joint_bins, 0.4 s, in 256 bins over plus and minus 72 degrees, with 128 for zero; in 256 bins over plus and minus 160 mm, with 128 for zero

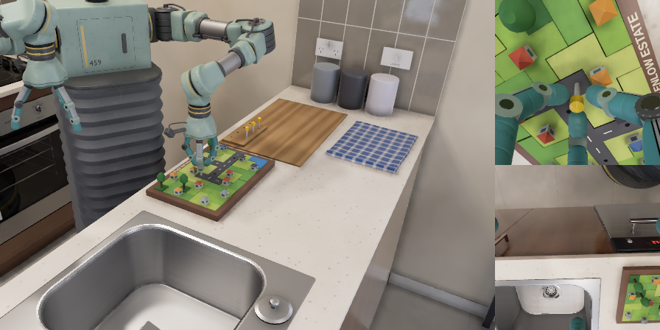R joints 100 48 -78 116 -123 131 113, 424 -224 233, 0 0 -100, 0 100 0, 142, tips 0 -82 147, 71 41 147, -71 41 147. L joints 96 30 -107 102 -116 90 -103, 495 132 61, 2 1 -100, -85 -53 -2, 19, tips 0 17 146, 15 -9 146, -15 -9 146. Torso joints 420. Base. Camera 1512 -333 694, -74 45 -49, 50 87 5

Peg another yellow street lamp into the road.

128 128 128 128 128 128 128 255 128 128 128 128 128 128 128 128 128 130 128 128 128 129 129 127 41 128 129 129 130 127 129 126 127 129 128 128 128 128
